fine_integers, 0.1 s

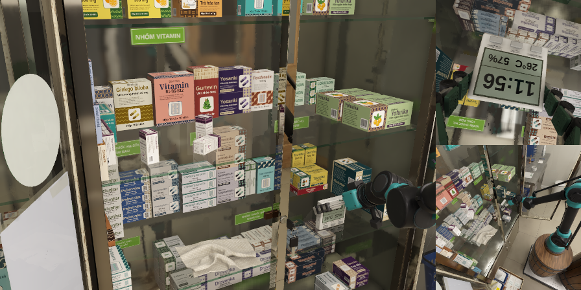R 851 -191 64, 81 2 -58, -2 100 0, 97. Camera -4 597 654, 85 -40 -33, -43 -90 0
85135,-19075,6408,-166,21944,150,9661

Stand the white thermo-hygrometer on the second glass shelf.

85121,-19091,6560,-175,21943,130,8970
